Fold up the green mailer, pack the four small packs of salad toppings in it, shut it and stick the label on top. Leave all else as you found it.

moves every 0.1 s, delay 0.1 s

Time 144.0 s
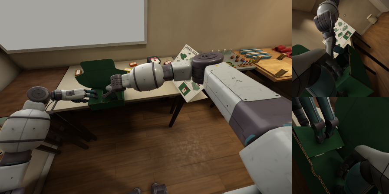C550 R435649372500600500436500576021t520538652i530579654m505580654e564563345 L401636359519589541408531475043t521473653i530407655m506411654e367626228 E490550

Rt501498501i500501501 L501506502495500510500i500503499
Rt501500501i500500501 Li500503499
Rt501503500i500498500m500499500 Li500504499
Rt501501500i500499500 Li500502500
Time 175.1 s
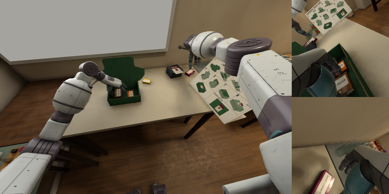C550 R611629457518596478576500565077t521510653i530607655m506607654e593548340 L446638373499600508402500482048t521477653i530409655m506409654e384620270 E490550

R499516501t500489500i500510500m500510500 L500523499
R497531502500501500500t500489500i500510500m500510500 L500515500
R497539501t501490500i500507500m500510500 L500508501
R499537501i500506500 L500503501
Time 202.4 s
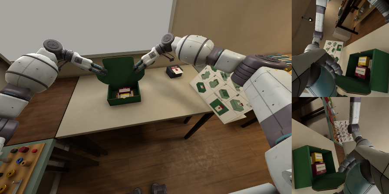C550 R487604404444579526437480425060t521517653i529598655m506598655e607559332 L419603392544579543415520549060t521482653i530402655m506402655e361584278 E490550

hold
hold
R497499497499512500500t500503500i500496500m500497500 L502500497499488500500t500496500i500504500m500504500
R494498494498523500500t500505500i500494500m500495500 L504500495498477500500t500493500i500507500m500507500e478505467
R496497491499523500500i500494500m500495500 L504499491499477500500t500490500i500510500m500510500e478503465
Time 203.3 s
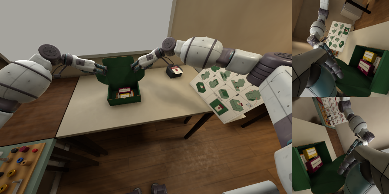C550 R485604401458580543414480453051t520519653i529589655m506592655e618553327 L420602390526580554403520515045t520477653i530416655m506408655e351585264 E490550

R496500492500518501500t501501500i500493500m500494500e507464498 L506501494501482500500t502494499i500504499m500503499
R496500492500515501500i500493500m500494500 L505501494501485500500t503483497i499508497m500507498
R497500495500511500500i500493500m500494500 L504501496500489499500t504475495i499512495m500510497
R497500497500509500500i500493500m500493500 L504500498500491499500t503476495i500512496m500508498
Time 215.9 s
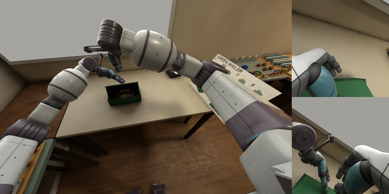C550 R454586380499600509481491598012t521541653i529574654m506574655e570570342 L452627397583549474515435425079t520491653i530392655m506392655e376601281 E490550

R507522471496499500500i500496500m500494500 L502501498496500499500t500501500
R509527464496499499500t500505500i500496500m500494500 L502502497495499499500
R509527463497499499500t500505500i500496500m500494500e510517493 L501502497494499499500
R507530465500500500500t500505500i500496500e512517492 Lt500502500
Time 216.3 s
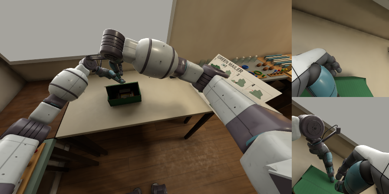C550 R456594370499600505480495598001t522547654i530570654m506568655e573576339 L452628396584546471514431429079t521491653i530392655m506392655e376601282 E490550

R507535468504500501500t500501499i500499500m500499499
R506539471508500501500t500507498i500495499m500497499 L500500500500500500500t501501500
R505542474509500501500t501515495i499489496m500495498 Lt501500500
R504544479509500502500t503523491i499484493m501492496e512524486 Lt501499500
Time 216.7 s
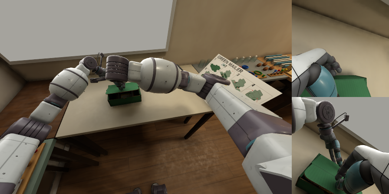C550 R459607356498599511480489597000t522552653i530567655m506564654e578585335 L452628396584545470514428432081t521493653i530392655m506392655e377601283 E490550

R504545484510500502500t502513495i499490496m500496498e512522486
R503543487514500502500t501505498i500495498m500499499e510522485
R502538488517500503500t500499499i500498499m500501500e508523484
R501534493520500504500t500499500i500499500e507521485
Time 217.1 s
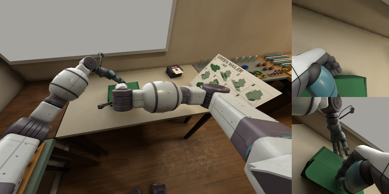C550 R461625350495596527481472594000t521554652i530567655m506562654e582595329 L452628396584545470514428432080t521492653i530392655m506392655e377601283 E490550

R500532499521500504500e505519487
R499529507519500504500t501508497i500492497m500497499e503516489
R498527511516500503500t501512495i500490496m500496498e501513491
R499518510510500501500t500504498i500496498m500499499
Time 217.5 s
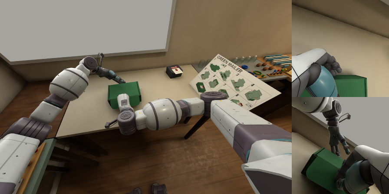C550 R460637350489584553484445582000t521553652i530567655m506563654e584603324 L452628396584545470514428432080t521492653i530392655m506392655e377601284 E490550

R500506503504500500500t500499500i500501501m500501501
R503492489502500500500i500501501m500501501 Lm499501500
R506479475502500500500e499501500
R507468467e496499503 Lm499502500
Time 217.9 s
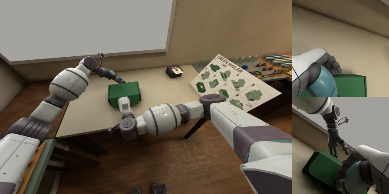C550 R461639349487578562484437576000t521552652i531567655m506563654e585606322 L452628396584545471514429431081t521492653i530392655m507391655e377601283 E490550

R507463468e493497505 Lm499502500
R504456481499501499500t500501500i500499499e491491509
R501454495497501499500e490485512
R499468502
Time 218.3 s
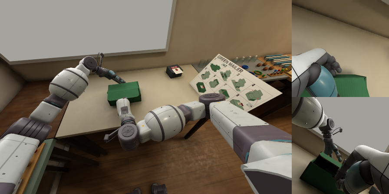C550 R463623336487577562484436576000t521552652i531567655m506563654e583604323 L452628396584545470514428432081t521492653i530392655m505391655e377601283 E490550

hold
Rt500501500i499498500
Rt500502500
R500499500
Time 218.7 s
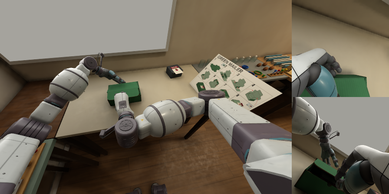C550 R463616337487579560484438577000t521552652i531567655m506563654e582601325 L452628396584545470514428432080t521492653i530392655m505392655e377601283 E490550

Ri500498499
R500504501507500501500t501502499 Lm500500499
R500513503521500504500e502506496 L501500500
R500520505531500506500e504513490
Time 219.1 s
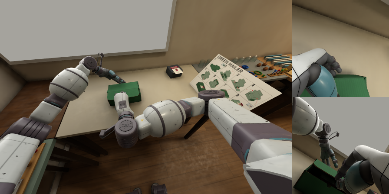C550 R463616337487576563485435575000t521553652i530567655m506563654e582601325 L452628396584545470514428432080t521492653i530392655m505392654e377601283 E490550

R500520507533500507500e508527478 L502499499m500500501
R499516509528499506500e511534470
R498509513516499503500e512528475
R497497517e509513486
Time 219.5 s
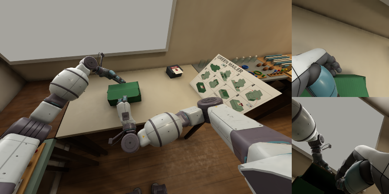C550 R463621341482542589492409541000t521552652i530567655m506563654e584611318 L453628396584545470514428432081t521492653i530392655m506391655e377601283 E490550

R497483517
R498477514
R498481513
R498491513 Lm500504499
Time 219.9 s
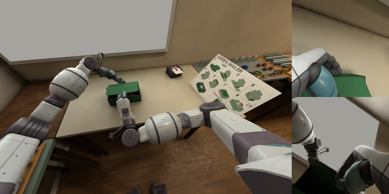C550 R462616348481537591493407536000t521552652i530567655m506563654e587613315 L453627396584545471514429431082t521492653i530392655m506389655e377601283 E490550

R497506513e499497503
R497519514e499500501 Lt499498500m500502500
R497524517498500499500e499502500 Lt497495500i500502500
R496522521496500499500e499500501
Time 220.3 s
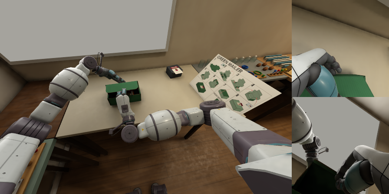C550 R461616352481537591493407536000t521552652i530567655m506561653e586612317 L452627396585545471514428432081t526491654i530392655m506388655e377601284 E490550

R495516526495500499500e499497503 Lt495496500i500502500m499505500
R495510527494499499500e499494505 L503505498501500501500t494496500i500502500
R495509525493499499500e500494505 L504506497504500502500
R496508520494499499500t500503499e499495504 L504507496508500503500t492494500m500503500
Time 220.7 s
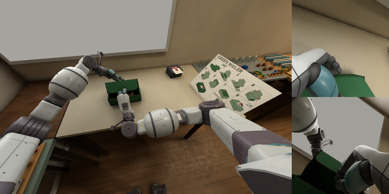C550 R459624360482542589492409541000t521551653i530565654m506559652e585612317 L452626396585543470513428432079t529491654i530394655m506390655e377600284 E490550

R498504511 L504507495511500504500t492494500
R500501502 L503508495512500504500t491500500i500497500m500500499
R501501497t500503499 L503509494512500504500
R502502495i500502501 L504509493512500504500t488498500m500499500e489507482
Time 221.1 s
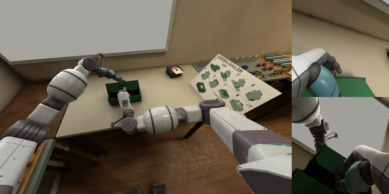C550 R458627364482547586490412546000t521550653i530564653m506560653e585611317 L452627396584549475515436425080t532494653i530394655m506393655e375602280 E490550

R502504493 L503509493512500504500t487494500
R502504489t500503499 L503509493512500504500t486491500
R504502480e501505495 L503511493514500504500t484490500
R505496473t501504499e502505495 L503512492516500504500t483488500
